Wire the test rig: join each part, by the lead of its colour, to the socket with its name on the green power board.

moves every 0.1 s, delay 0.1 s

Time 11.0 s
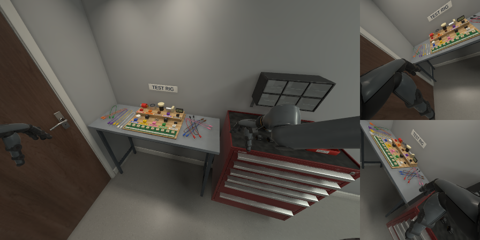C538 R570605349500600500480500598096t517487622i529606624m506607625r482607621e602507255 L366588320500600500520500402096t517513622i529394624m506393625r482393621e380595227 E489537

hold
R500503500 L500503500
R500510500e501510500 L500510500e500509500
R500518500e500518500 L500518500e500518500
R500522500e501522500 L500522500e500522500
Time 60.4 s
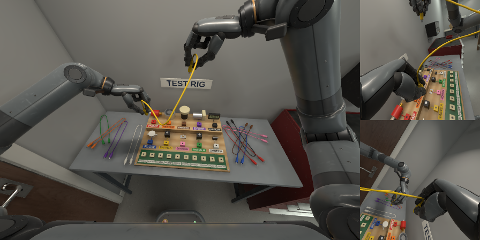C550 R508543337462592511414461531002t517537623i524558625m506552625r486543557e598573292 L460588337537591480419520444004t516466623i524445626m506446624r486457556e377568262 E500549

R486551502489501495500 L469515501503501502500e494497483
R485552502490502495500e494519495 L469517501503500503500e495495485
R483551502492503496500 L470518501502500503500e496497487
R481551502494504496500 L470519500502501503500
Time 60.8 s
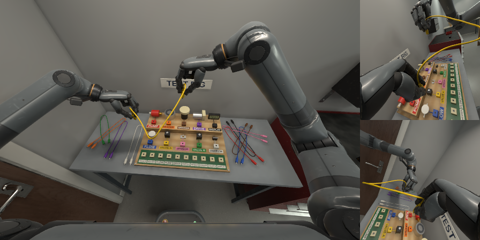C550 R502563337469595497412472537002t517537623i524558625m506552625r486543557e597580290 L448594337534592483419520446004t516466623i524445626m506446624r486457556e374567254 E500549

R480550502495505496500 L470519500502501504500
R479550502496506496500 L471520501501500505500
R479549502497508497500 L472520501501500505500
R478548502498509497500 L474519501502501505500
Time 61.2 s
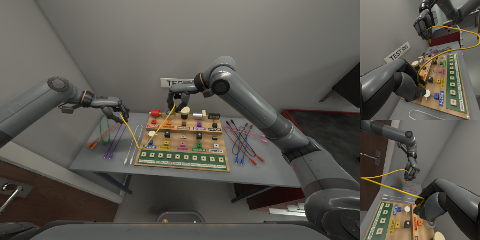C550 R493588338474596490414482547002t517537623i524558625m506552625r486543557e593588288 L433604338528595486417517447004t516466623i524445626m506446624r486457556e374567250 E500549

R477549502499509497500 L477517501502500504500
R478546503499509497500 L482515501501500504500
R481540503499508498500 L485513501501500504500
R485530502500506498500 L488509501
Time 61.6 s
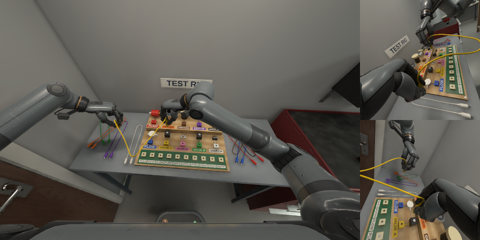C550 R483609339477597491420487558002t517537623i524558625m506552625r486543557e588595286 L424611338523597488416513448004t516466623i524445626m506446624r486457556e373568248 E500549

R490521501500504498500 L491507500500500502500
R494511501501503499500 L494505499
hold
L500500500
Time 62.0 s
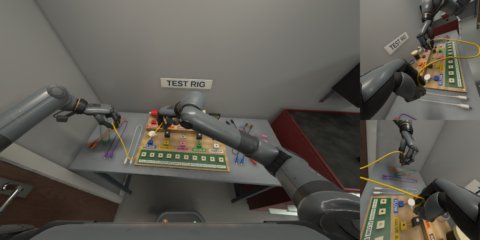C550 R479617340479597492423488563002t517537623i524558625m506552625r486543557e583599286 L420614338520597488416511448004t516466623i524445626m506446624r486457556e373568247 E500549

Lt504483494i499512495
hold
hold
hold
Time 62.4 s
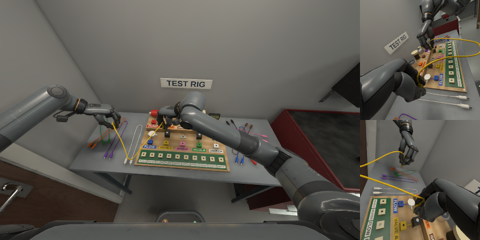C550 R479617340479597493423488563002t517537623i524558625m506552625r486543557e583599285 L420614338520597488416511448004t516465623i524445626m506446624r486457556e373568247 E500549

hold
hold
hold
R501506499501500501500
R501514499502500502500
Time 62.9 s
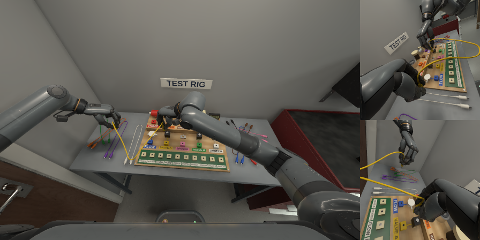C550 R479617340479597493423488563002t517537623i524558625m506552625r486543557e583599285 L420614338520597488416511448004t516465623i524445626m506446624r486457556e373568247 E500549

R501524498504501503500
R502532498506501503500
R502537498506501503500
R501538498505501503500
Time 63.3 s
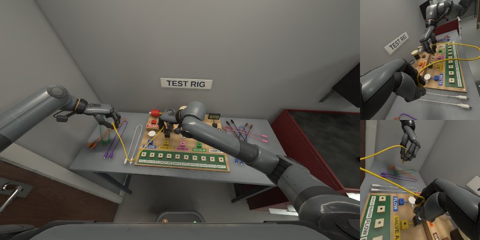C550 R479626339475597498424482563002t517537623i524558625m506552625r486543557e585604279 L420614338520597488416511448004t516465623i524445626m506446624r486457556e373568247 E500549

R500535499
R500529499501500501500
R500519500
R501513500
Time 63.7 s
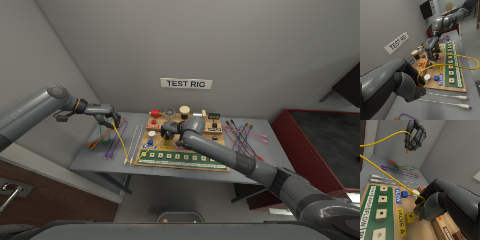C550 R479641339472596503425477562002t517537623i524558625m506552625r486543557e585610272 L420614338520597488416511448004t516465623i524445626m506446624r486457556e373568247 E500549

R501509500
R500507500t502521492i499486495m500488493
R500505499
R500505499
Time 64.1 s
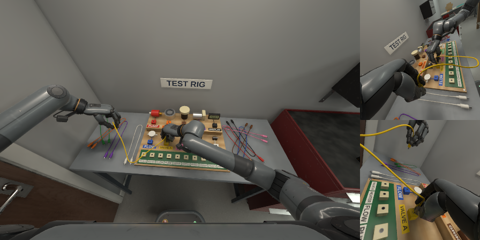C550 R480645339472596503425476562001t517537623i524558625m506551624r486543557e584611271 L420614338520597488416511448004t516465623i524445626m506446624r486457556e373568247 E500549

hold
Rm500491495
hold
hold
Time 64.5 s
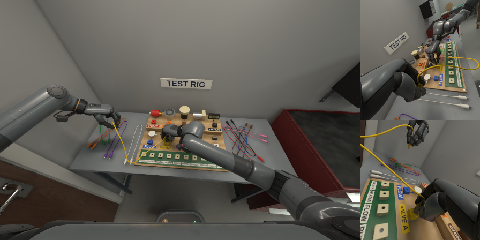C550 R479646339472596504425476562001t518537623i525559625m506551624r486543557e584611271 L420614338520597488416511448004t516465623i524445626m506446624r486457556e373568247 E500549

R501504499499500500500
R502506499499500501500
R502508499498500502500
R502509499t501519493i499484494
R503509500i498481493m500498499
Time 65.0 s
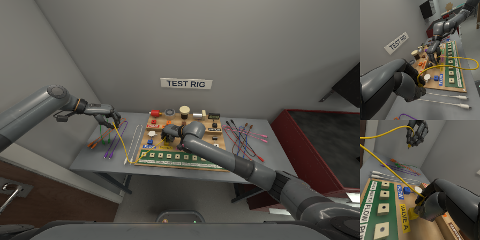C550 R480646339470595503426475562000t518539622i525560626m506546621r486543557e585611270 L420614338520597488416511448004t516465623i524445626m506446624r486457556e373568247 E500549

R502510500
R502510500
R502510500
R501512500i498481492m500500501
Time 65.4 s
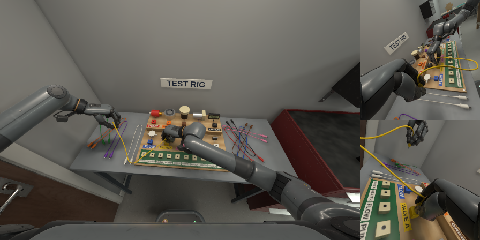C550 R480648339469595502426474562000t517539622i525560626m506546621r486543557e585611270 L420614339520597488416511448004t516465623i524445626m506446624r486457556e373568247 E500549

R501513501
R501514501t502518492i499484494m500497498
R501516501
R501517501
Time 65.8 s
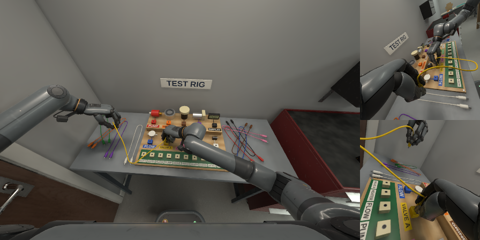C550 R480648340469595503426474562000t517540622i525560626m506546621r486543557e585611270 L420614339520597488416511448004t516465623i524445626m506446624r486457556e373568248 E500549

R499501502499500500500
R499500503499500499500
R499501503
Lt505484495i499513495m500505498
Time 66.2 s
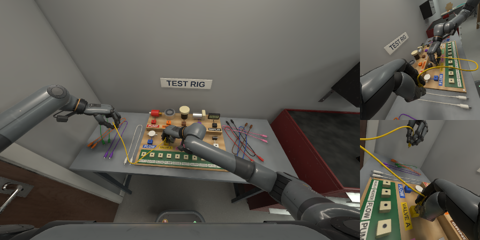C550 R480648339469595502426474562000t517541621i525561626m506545620r486543557e585611270 L420614338520597488416511448004t516465623i524445626m506446624r486457556e373568247 E500549

hold
hold
R500499501
R500498501
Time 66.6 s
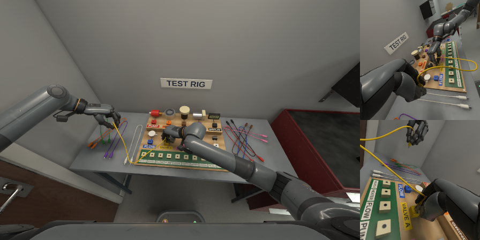C550 R480648339469595502426475562000t517541621i525561626m506546621r486543557e585611270 L420614339520597488416511448004t518466624i524445626m506446624r486457556e373568247 E500549

R500498501 Lt503483494
hold
R500498501500500500500
Lt502482493i499514494m500505497
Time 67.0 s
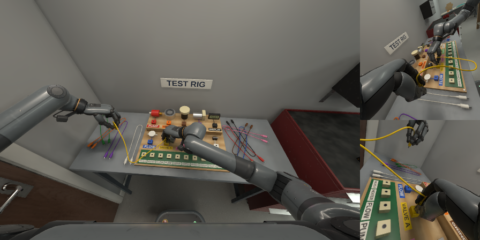C550 R480648339470595502426475562000t517541621i525561626m506546621r486543557e585611270 L420614338520597488416511448003t518465623i524445626m506446624r486457556e373568247 E500549

Rt502513495i499487496m500498499 L501500500
Rt500504499i500496499m500499500 L508500503499501500500t502481493i499515494m500506497
Rt500499500i500501500m500501500 L517499505498501501500t503481493
Rt500499500i500501500m500502500 L529496504497502501500
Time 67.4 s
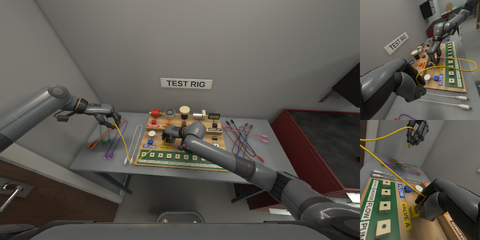C550 R480648339470595502426475562000t518541621i525561626m506546621r486543557e585611270 L420614339520597488416511448003t517465623i524445625m506446624r486457556e374569248 E500549

R500498500t500499500i500502500m500503500 L539495500497502500500
R501495501t500498499i500502499m500503500 L541499489499501498500
R502489502t499494500i500505499m500509501r500499501 L537505477
R504479503t499485501i501507498m500517503r500499505 L529514468501499498500
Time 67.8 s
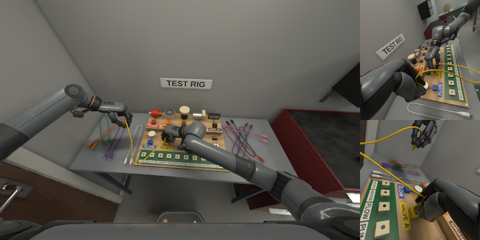C550 R480647339469595502426475562001t518538622i525564626m506548621r486543557e585610270 L436613338520597483414509450003t517465623i524445626m506446624r486457556e375571252 E500549

R505471504t499488502i500505499m500517503r500497507 L523522465501498497500e494494475
R507465506t500493502i500502500m500512503r500498507 L517528470501498498500
R508460508i500499500r500499505 L513532477501499500500
R506457508499500499500m500503501 L508536487501499500500
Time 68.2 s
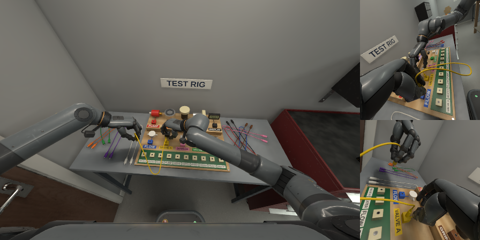C550 R483635341469595502426475562026t517525623i526570625m506566624r487540563e588607274 L447622325523596485416512448003t517465623i524445626m506446624r486457556e373570244 E500549

R506457506498501498500 L503539495
R510461503496501496500r500500501 L500537499
R517469500493501493500 L500531500t503479492i499516493m500508496
R526480495491499491500 L500522500t503478492
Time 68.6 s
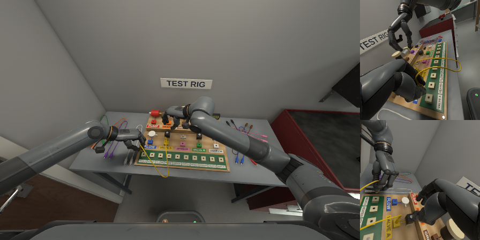C550 R486617343472596499426479564026t517525624i526569625m506568625r487540566e591599280 L449639321523596486416512447003t517465623i524445626m506446624r486457556e375576241 E500549

R532489490490498491500 L500515500
R528495488492498493500 L501510499
R519498489495498495500 L500507500
R509500493 L499505500
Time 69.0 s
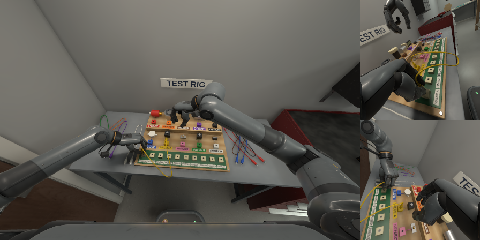C550 R498611339484598487423496564026t517525624i525569625m506568625r487540567e597591282 L449646321523596486416512447002t517465623i524446625m506446624r486457556e376581241 E500549

R502500498499499499500 L499505499
hold
hold
L500503499
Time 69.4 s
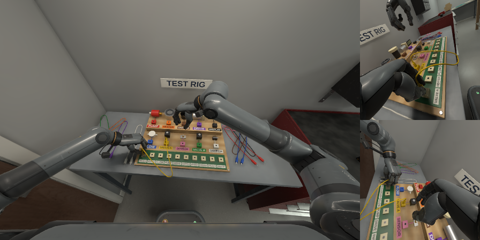C550 R501611338487598484422500563026t517525624i525569625m506568625r487540567e598590282 L449647321523596487416513447002t517464623i524446625m506446624r486457556e376581242 E500549

hold
hold
hold
L500503499500500500500
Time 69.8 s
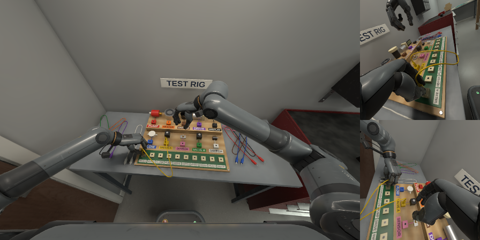C550 R501611338487598484422500563026t517525624i525569625m506568625r487540567e598590282 L449647322523596487416512447002t517464623i524446625m506446624r486457556e376581242 E500549

L500504496505500500500
L499506494509501499500
L499507494508500499500
L499508496505500500500
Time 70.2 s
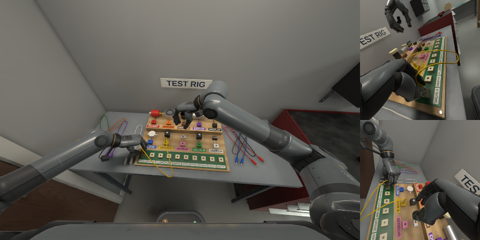C550 R501611338487598484422500563026t517525624i525569625m506568625r487540567e598590282 L449648321523597494416517448002t517464623i524446625m506446624r486457556e376581239 E500549

L499509497
L499510498
L499510498
L498510497
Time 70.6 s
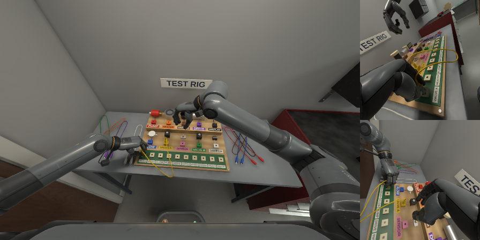C550 R501611338487598484422500563026t517525624i525569625m506568625r487540567e598590282 L449649320523597499416520449002t517464623i524446625m506445624r486457556e375581236 E500549

L499512497t503479491i499515494m500510494
L499514498
L499501501500500500500
hold
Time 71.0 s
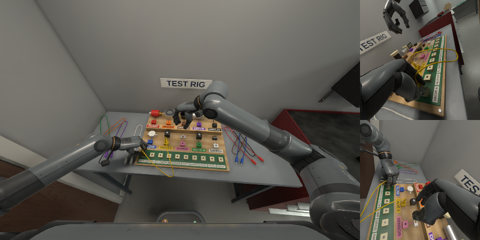C550 R501611338487598485422500563026t517525624i525569625m506568625r487540567e598590283 L448649321524597500416520449002t517463622i524445625m506445624r486457556e376581237 E500549

hold
hold
hold
L500501501
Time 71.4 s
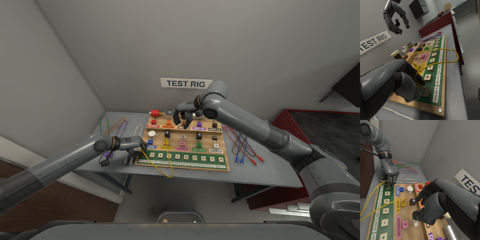C550 R501611338487598484422500563026t517525624i525569625m506568625r487540567e598590282 L449649321524597500416520449002t517463622i524445626m506445624r486457556e376581236 E500549

hold
L500499501
L500498501
L500497501t502480493i499515494m500510495
hold
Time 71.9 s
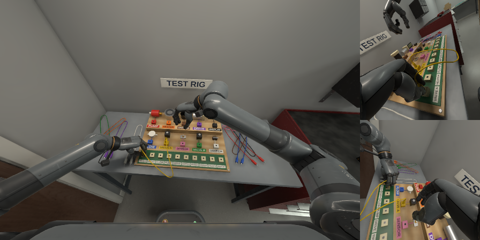C550 R501611338487598484422500563026t517525624i525569625m506568625r487540567e598590282 L449649320524597499416520449002t517463622i524445626m506445624r486457556e376581236 E500549

Lt503479492i499516494m500511495
hold
hold
hold
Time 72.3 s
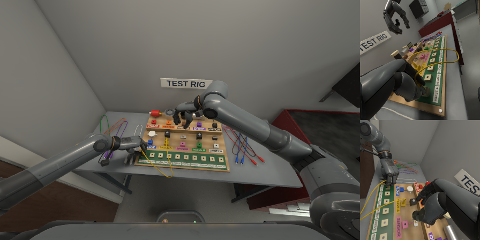C550 R501611338487598484422500563026t517525624i525569625m506568625r487540567e598590282 L449649320523597499416520449002t517463623i524445626m506445624r486457556e376581236 E500549

L500500500
L499501500
L499503499
L499505499t502480493i499515494
L499506499t503478491i499516493m500511494
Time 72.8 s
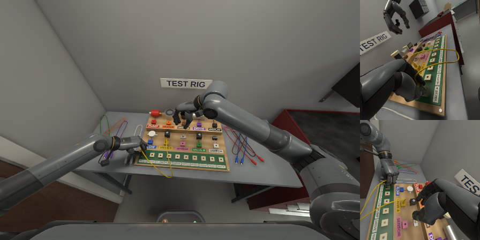C550 R501611338487598484422500563026t517525624i525569625m506568625r487540567e598590282 L448649321524597500416520450002t517463623i524445626m506445624r486457556e376581236 E500549

L499508499
L498509498
L498510498i499516494
L498512498
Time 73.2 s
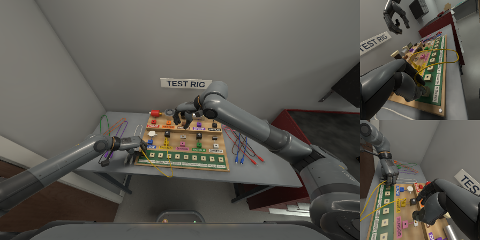C550 R501611338487598485422500563026t517525624i525569625m506568625r487540567e598590283 L448649321524597501416521450001t517463623i524445626m506445624r486457556e376581236 E500549

L498513498
L498515499
L499501502500500500500
hold
